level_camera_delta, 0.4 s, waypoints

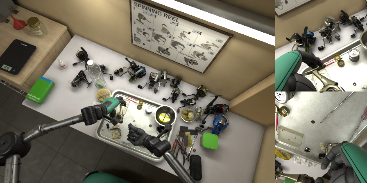R -48 894 164, -81 4 58, -2 100 -10, 8, tips 18 30 106, 18 63 108, 6 43 74, -10 40 66, -22 39 59. L -90 881 232, 24 96 -13, -39 -3 -92, 82, tips 14 2 126, 23 -94 126, 6 -96 126, -10 -43 56, -22 -42 51. Base. Camera 1039, 0 93 36, 100 0 0

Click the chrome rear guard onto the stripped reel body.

R509500494502500501500t500500500i500499500m500500500r500500500l501500499 L500500500499500500485t502462499i499521500m500521498r500501500l500500500 B500500500
